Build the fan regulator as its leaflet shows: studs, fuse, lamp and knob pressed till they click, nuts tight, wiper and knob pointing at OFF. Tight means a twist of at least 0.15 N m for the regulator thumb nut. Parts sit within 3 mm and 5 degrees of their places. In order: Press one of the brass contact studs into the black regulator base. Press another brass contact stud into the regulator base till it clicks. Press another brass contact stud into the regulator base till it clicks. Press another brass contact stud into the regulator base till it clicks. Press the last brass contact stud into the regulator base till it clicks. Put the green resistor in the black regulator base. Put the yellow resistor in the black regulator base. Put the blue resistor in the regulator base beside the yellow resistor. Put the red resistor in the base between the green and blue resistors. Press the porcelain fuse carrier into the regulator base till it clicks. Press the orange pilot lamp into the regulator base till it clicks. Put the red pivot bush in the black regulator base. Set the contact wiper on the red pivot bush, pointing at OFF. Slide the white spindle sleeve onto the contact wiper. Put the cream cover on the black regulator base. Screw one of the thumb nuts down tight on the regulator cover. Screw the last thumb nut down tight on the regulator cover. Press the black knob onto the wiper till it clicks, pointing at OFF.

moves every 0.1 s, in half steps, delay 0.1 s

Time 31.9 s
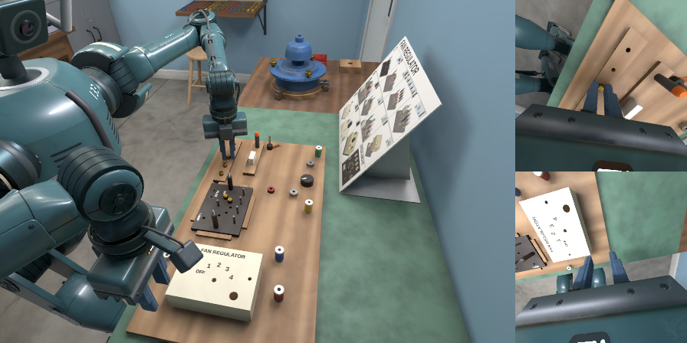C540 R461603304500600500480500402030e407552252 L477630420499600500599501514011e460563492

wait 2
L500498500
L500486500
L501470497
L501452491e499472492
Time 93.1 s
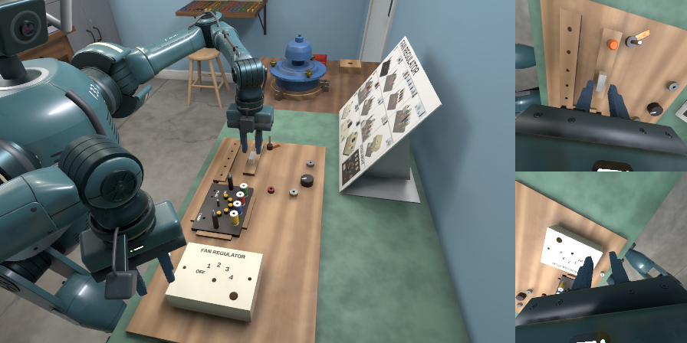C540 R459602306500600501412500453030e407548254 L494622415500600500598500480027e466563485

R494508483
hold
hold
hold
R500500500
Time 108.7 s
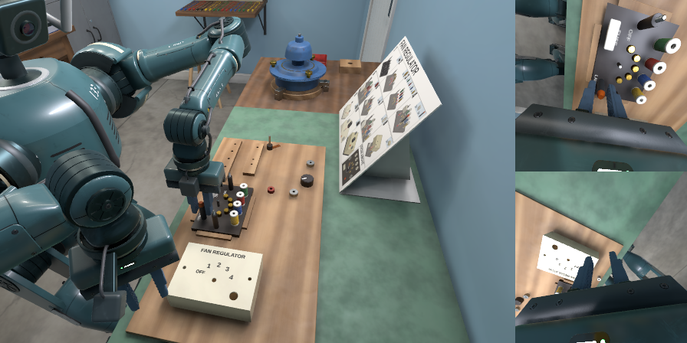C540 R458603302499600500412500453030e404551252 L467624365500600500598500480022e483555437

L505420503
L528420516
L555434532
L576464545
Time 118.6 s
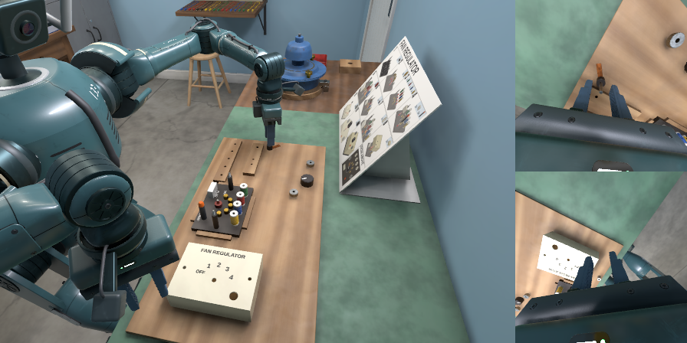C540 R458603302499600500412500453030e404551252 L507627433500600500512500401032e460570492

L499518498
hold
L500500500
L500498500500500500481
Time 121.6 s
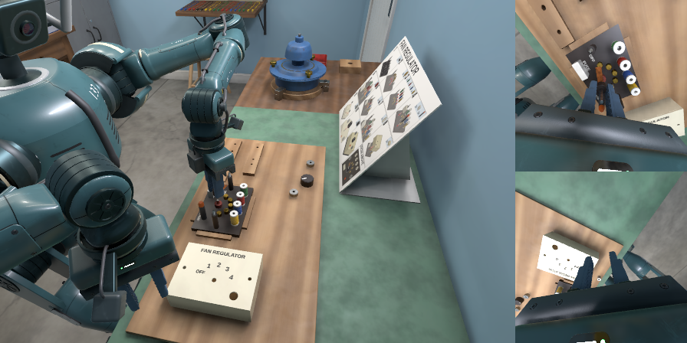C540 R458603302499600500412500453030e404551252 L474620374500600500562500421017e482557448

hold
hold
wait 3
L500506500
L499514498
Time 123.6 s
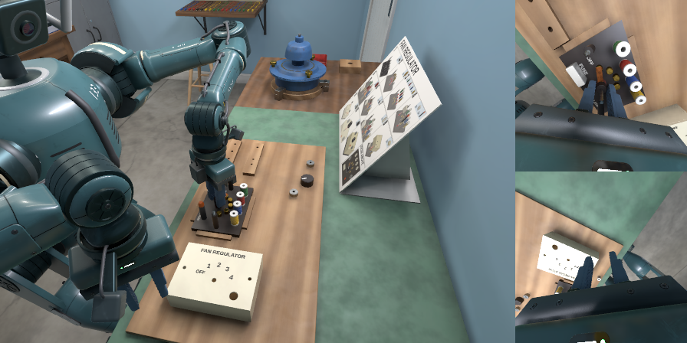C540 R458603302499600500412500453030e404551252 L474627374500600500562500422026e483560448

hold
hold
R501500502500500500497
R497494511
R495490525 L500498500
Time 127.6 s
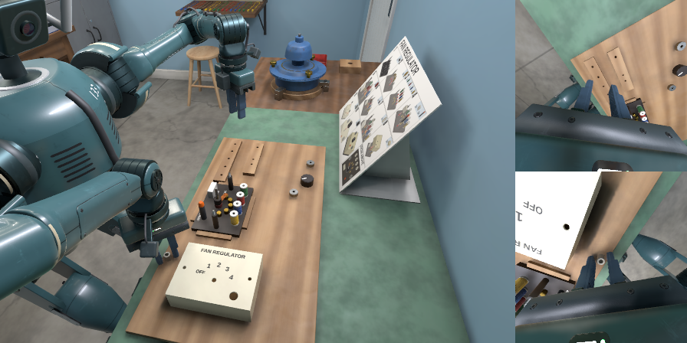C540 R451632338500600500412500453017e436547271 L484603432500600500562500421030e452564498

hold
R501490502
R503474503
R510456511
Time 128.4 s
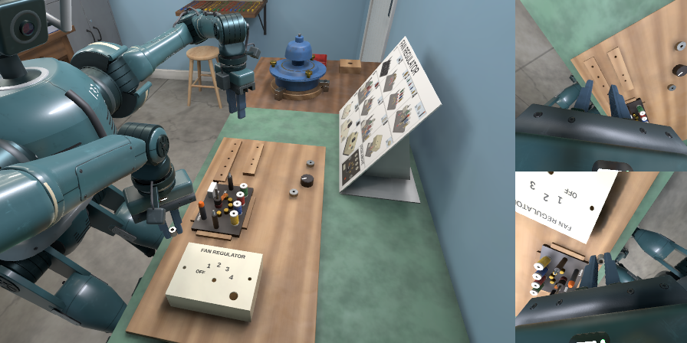C540 R455619344500600500412500453013e436541276 L484603432500600500562500421030e452564498

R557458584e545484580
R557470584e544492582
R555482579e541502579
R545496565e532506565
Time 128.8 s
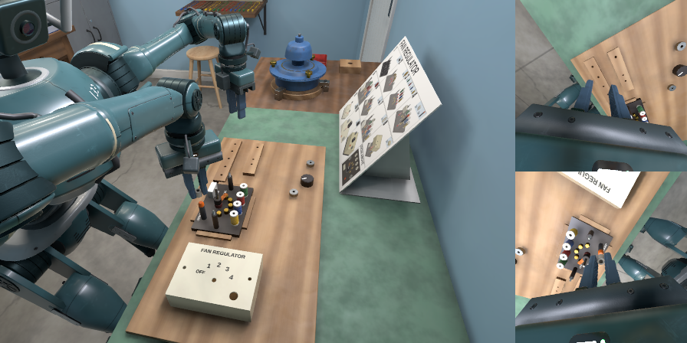C540 R468609364500600500412500453014e445537292 L484603432500600500562500421030e452564498

R531508544
R518512523
hold
R501502502
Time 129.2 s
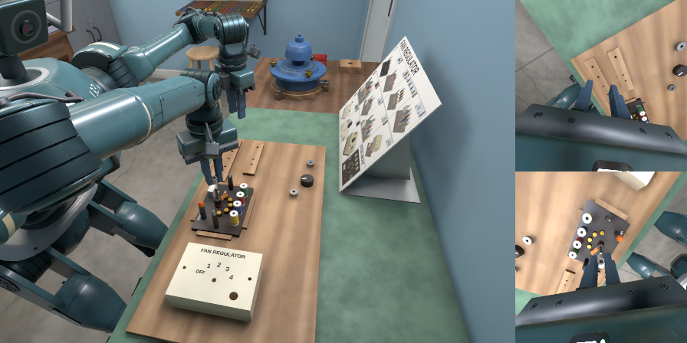C540 R474610372500600500412500453013e450538303 L484603432500600500562500421030e452564498

R500500500
hold
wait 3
R500508500
R498514501
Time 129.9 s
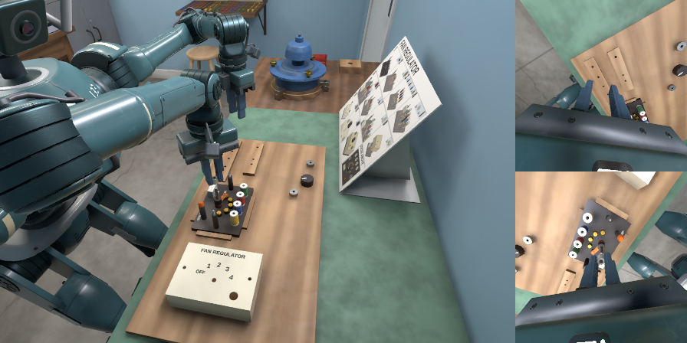C540 R474610372500600501412500453013e450539303 L484603432500600500562500421030e451564498

R498518501
R498518501
R500516500
R500514500
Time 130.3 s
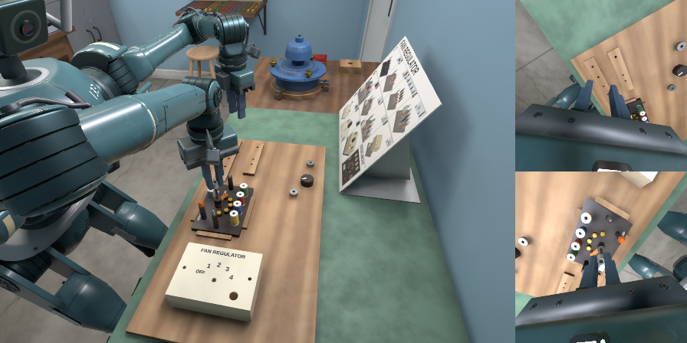C540 R474614372500600501412500453013e451540303 L484603432500600500562500421030e451564498

R500516500
R500520500
R500520500
R498520501
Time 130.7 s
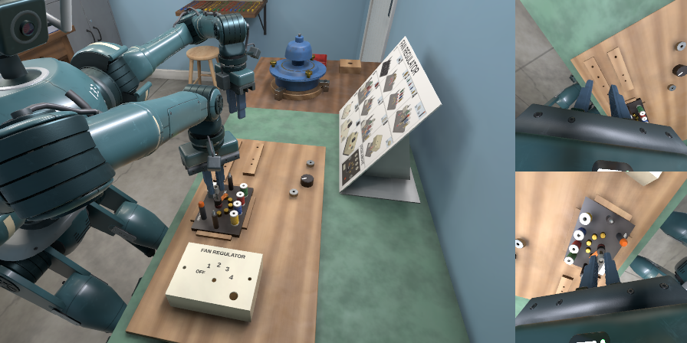C540 R474617372500600500412500453013e452542304 L484603432500600500562500421030e451564498

R498522501
R500520500
R500514500
R500508500
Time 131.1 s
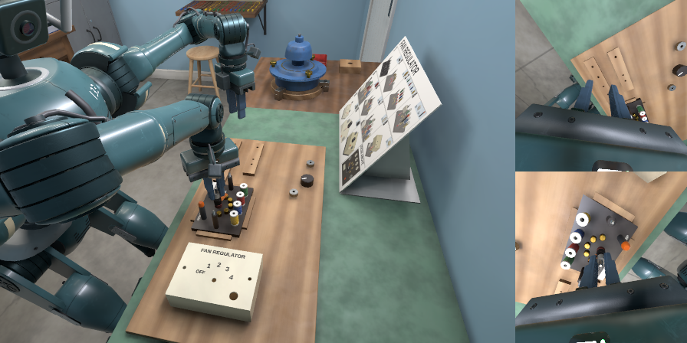C540 R474621372500600500412500453013e453544304 L484603432500600500562500421030e451564498

R500504500
hold
hold
R500500500500500500507
hold
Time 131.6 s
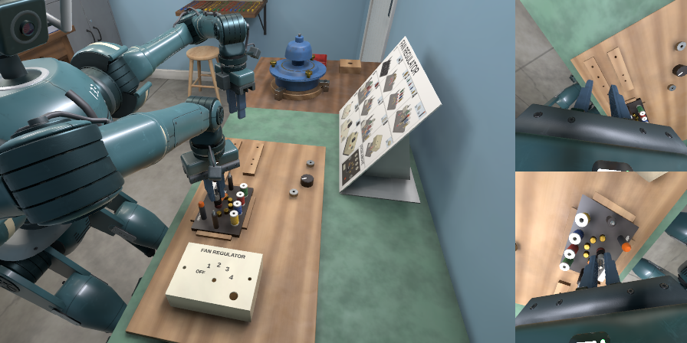C540 R474623372500600500412500453013e454544304 L484603432500600500562500421030e451564498

hold
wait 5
R500498500
R500482500
R503462501500500500540 L499498498500500500530
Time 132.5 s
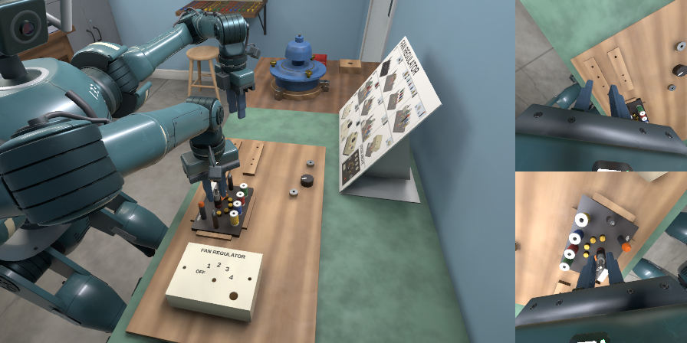C540 R474623372500600500412500453020e454544304 L484603432500600500562500421030e451564498

R502438499500500500540 L500494487500498500500
R500424494500498500540e478466490 L501488470500494500500
R498436463500488500540e472472465 L499490446500488500500
R499460427500476500540 L498496425500482500500
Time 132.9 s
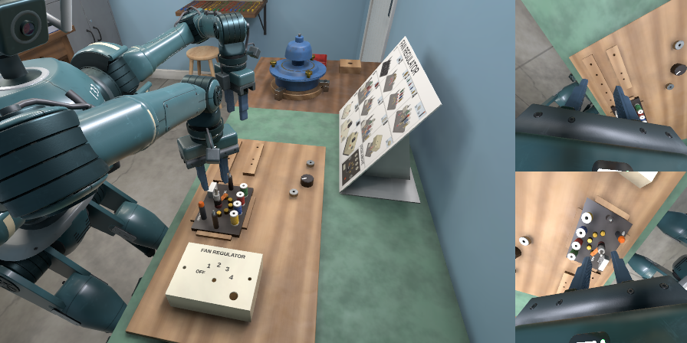C540 R474610372500600501412500452041e450539303 L485602430500600500563500423053e454562496

R499484401498468501540 L499502408500478500500
R499498393498466501536 L498506398498476501500
R496506392500466500500 L497510394498476501500e559472415
R496510392500466500500 L497512394501478502500e553470411
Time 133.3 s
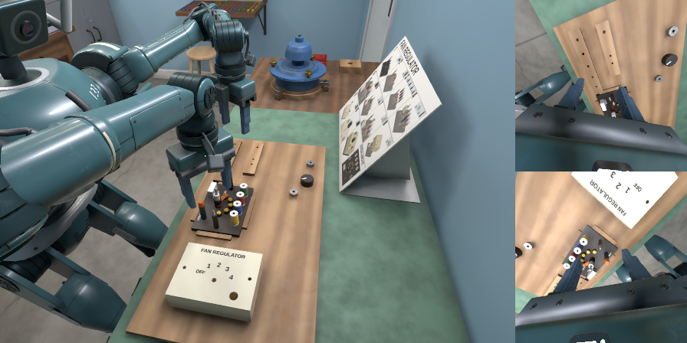C540 R474605356500600500422500437072e443540286 L484601414500600500573500432060e466557483

R498514391498466501500 L497514396501478502500e547476407
R499516393498468501500 L497516396498478501500e541486407
R497516394498468501500 L497518396498478501500e534492405
R497518394498466501500 L497518396498478501500e528494400
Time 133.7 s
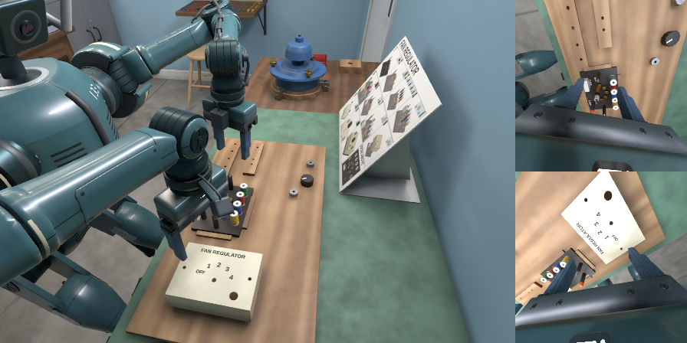C540 R473608330500600500442500418095e432547268 L484605388500600501585501447060e477552463

R499522393497466499500 L497520396500478500500e522498400
R500524397499468498500 L497522396500478500500e515500398
R498528406500468500500 L496526398500478500500
R500528418498470501500 L497528400498478501500
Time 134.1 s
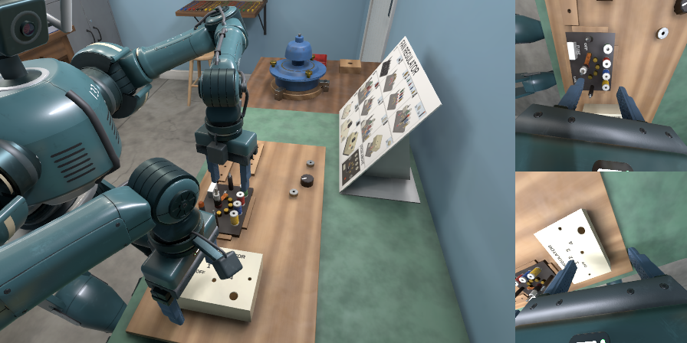C540 R473612307500600500464500407095e418555256 L484609366499600501592501462060e482551441

R500528441498480501500 L498532410497478499500
R501526464498490501500 L500534422499480498500
R501516485 L499532446500486500500
L500528466e496510468
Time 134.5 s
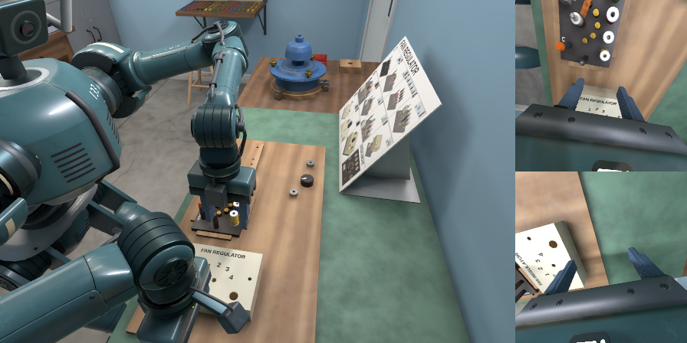C540 R472618295499600500478500402095e412560251 L483615348500600500597500475060e482555421

L500516487
hold
L500500500
hold
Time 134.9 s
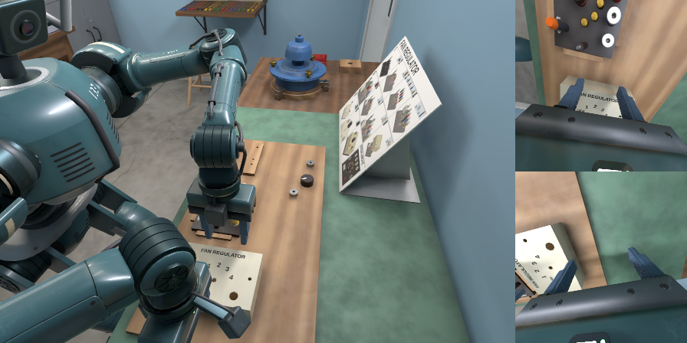C540 R473619294499600500479499402095e412561251 L483620342500600500598500480060e481556416

hold
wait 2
R496510501501500497500 L501510502
R494520502 L500520500
R496528501e497504499 L499526498498500501500
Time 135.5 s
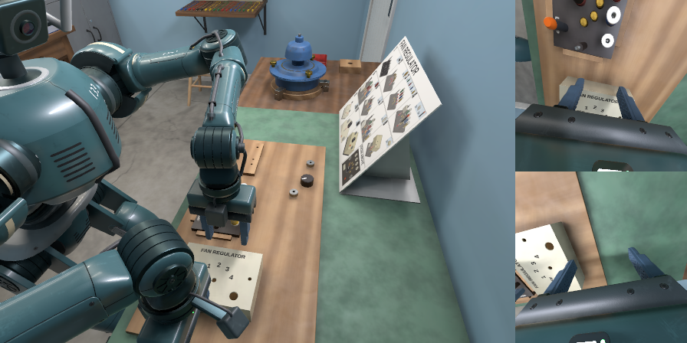C540 R472621294500600500479500402095e411561251 L483621342500600500598500479060e481557417

R501528502e503500501 L499528496
R501524504 L501524497
R500518506 L499518496
R500512506 L498512494
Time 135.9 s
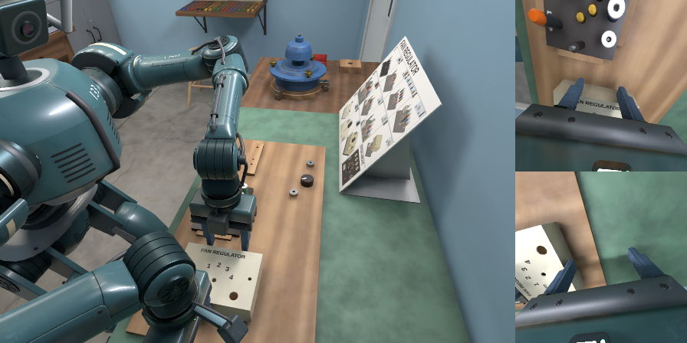C540 R472626294500600500479500402095e411562251 L483626342500600499598500479060e482560416

R502506506 L498506492
R502504508 L499502490
R502502508 L499500490
R502500508 L498500492
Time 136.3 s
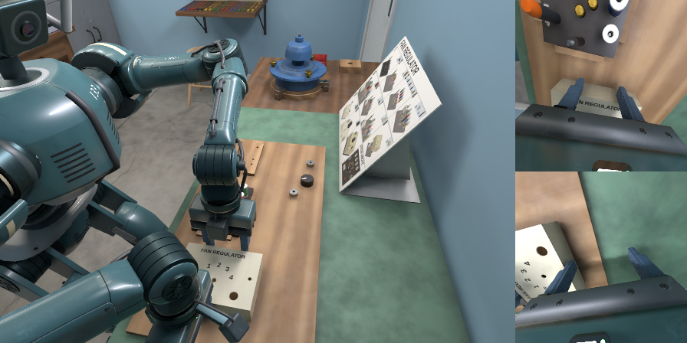C540 R472627296500600500479500402094e413562252 L483627340500600500598500480060e482561415

R503498509 L497496491
R501484510 L498482492
R498466513 L496464495497502499500
R490446527502512499500 L501444504496512499500
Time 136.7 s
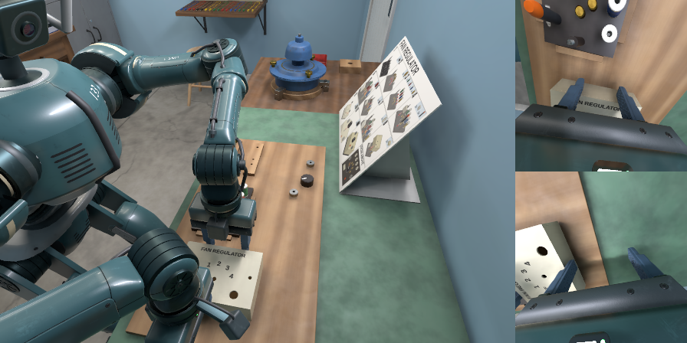C540 R472625296500600499479499402093e413562252 L483626340500600501598500479060e482561414

R476434544502526499500 L509432514496526499500e499466528
R465436566502540499500 L518434528496542501500e501470535
R456444584504552499500 L520442536496554501500e504480543
R454456597504558501500 L521454537496560501500e504490545
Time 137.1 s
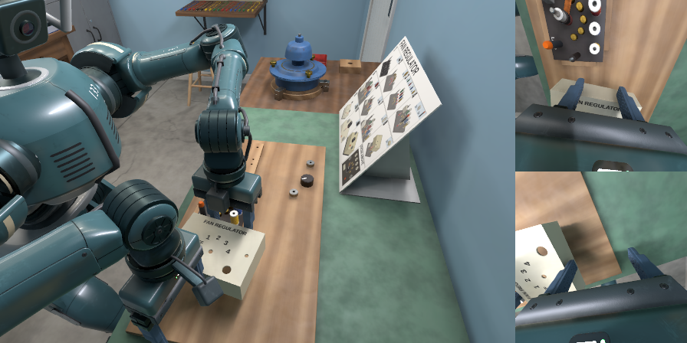C540 R466613305500600499457499410093e413557253 L486613346500600501591500458060e481555419

R457464607503560501500 L518464541496562499500
R462474614502562499500e550442549 L515472539496562499500
R465480619504562499500e556438562 L512478538498562501500
R470486621504562499500e563438576 L508484537498562501500
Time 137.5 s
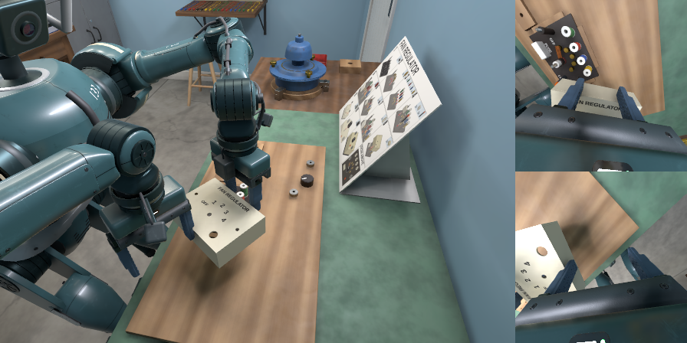C540 R457606327500600498422499437093e420547260 L492606356501600500564500423060e482554429

R477490623504562499500e565440590 L504490537496562501500
R485494627504562499500e562444604 L501496535498562501500
R491498627504562499500e555448615 L499500534498564501500
R499502625504562499500e546454622 L494504532499564503500
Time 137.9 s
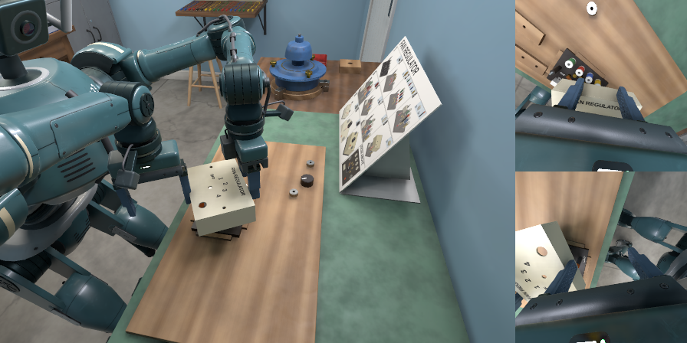C540 R451605352500600499403500477093e433534279 L494605364502600500525500403061e483555437

R505506616502560499500e537464618 L488508529501562502500
R508512594502550499500e526480599 L487514523501550502500
R509516566501536497500e517490570 L487518519501536502500
R511510534503520497500e508496537 L489514512501520502500
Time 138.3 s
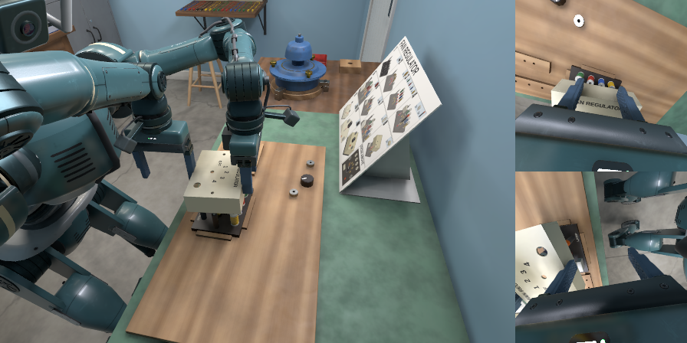C540 R450607374499600499401499515093e441526303 L494607369501600499487500401061e483558444

R510504511 L489506506501510502500
hold
hold
hold
hold
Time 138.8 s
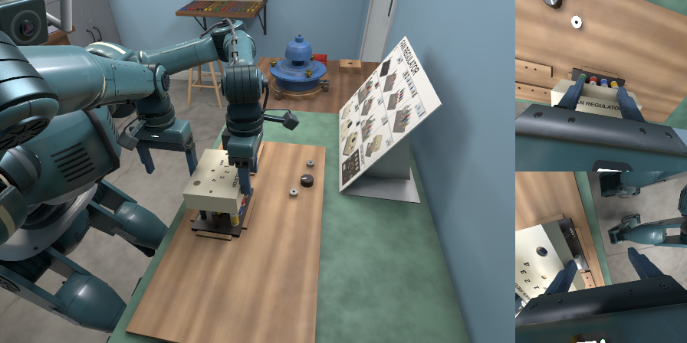C540 R450608377500600500402500520093e443526308 L494608370502600499482500402061e483559445

hold
R508502499499504498500 L489504499501506504500
R508508499499506498500 L491512497499508504500
R508518499 L491522499
R509526497 L492530501
R508532498 L491536503
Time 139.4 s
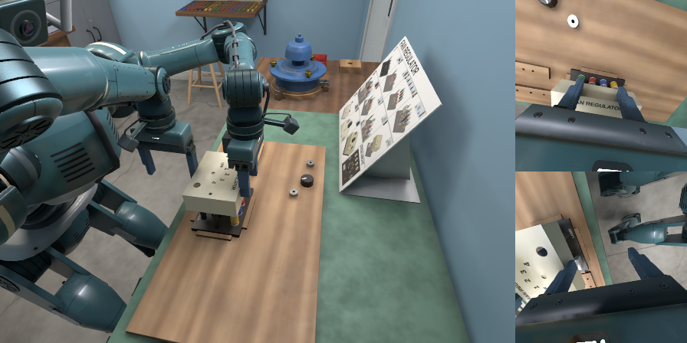C540 R450610378500600500402500522093e443526309 L494610370501600499480499402061e484560445

R508534498 L491536503
R508532498 L491534503
R508526498 L492528502
R509518497 L492520502
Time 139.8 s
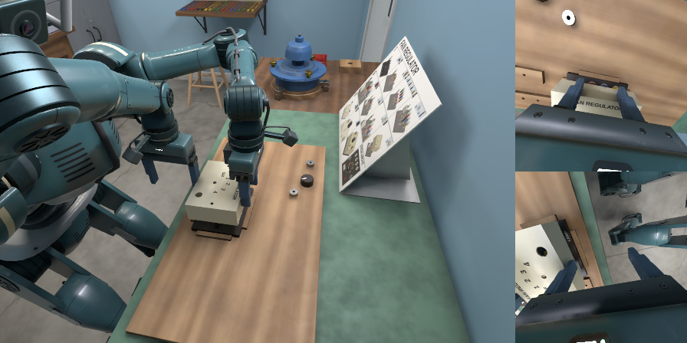C540 R450618378499600500402499522093e446529311 L494618370501600499479499402060e484564445

R509512497 L492514501
R508508498 L490510501
R508508498 L491510503
R509508497 L492510502
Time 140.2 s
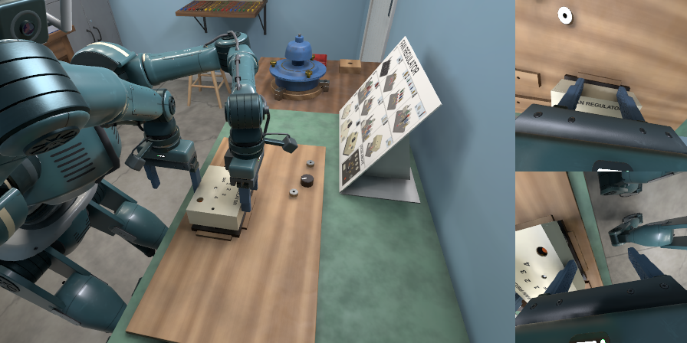C540 R450621378499600500402499522093e447530312 L494621370501600499479499402060e485566445

R509508497 L492512502
R508510498 L490512501
R508510498 L491512503
R508508498 L492510502
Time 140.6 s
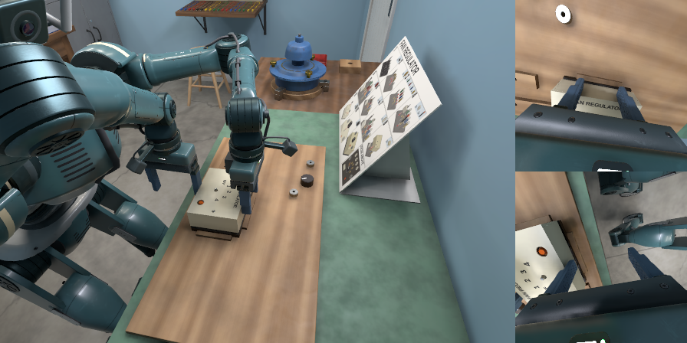C540 R450623378500600500402499522093e447531313 L494623370501600499479499402060e485567445

R509504497 L492508502
R509502497
hold
R508500498 L490502501
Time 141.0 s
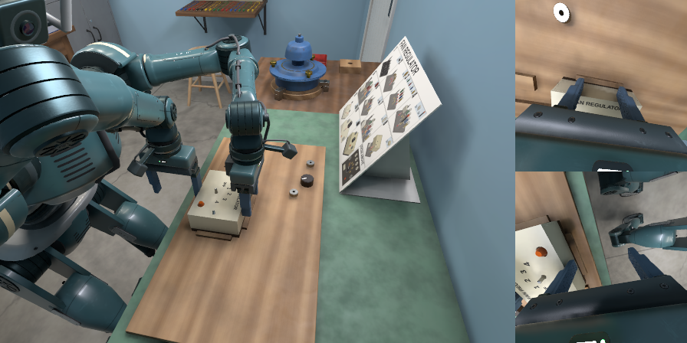C540 R451625378500600500402500522093e448531314 L494625370501600499479499402060e485568445

hold
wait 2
R504498499 L496502501
R498498501 L502502499
R494498500 L506500500e499494498
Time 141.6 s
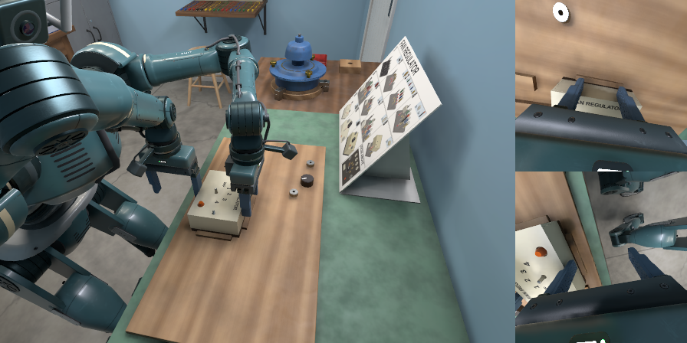C540 R450625378500600500402500522094e448531314 L494625370500600499479499402060e485568445

R492494501 L510494499
R494480502 L506480500
R498466501500500500460 L503466501500498500475
R501446496500500500460e479478480 L506450504500494500500
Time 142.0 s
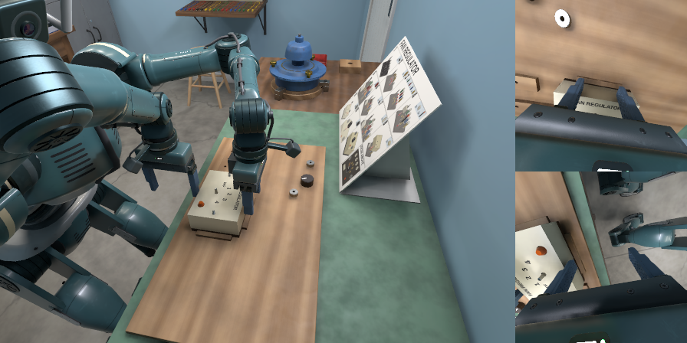C540 R449622378501600500402501522094e447530314 L495622369500600499478499402060e485567444

R502432487500500500460e472474467 L510442511500484500500
R506428460498500501460e467478444 L516452518500456500500
R508434434498500501460 L523472526503430501500
R510448417500500500468 L528488529503420501500
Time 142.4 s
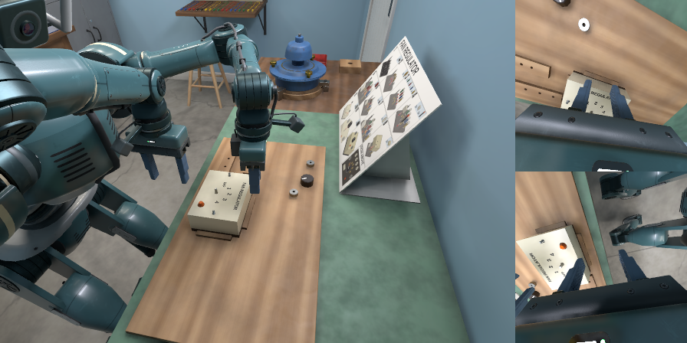C540 R450609374501600500402501522062e441525306 L497612372500600499494499400035e484561446

R511464406 L530494532501418502500e493488523
R511476399 L530498534501416502500e493488523
R513482399 L530500534501416502500e493492523
R513488399 L532504534500418500500e494496521
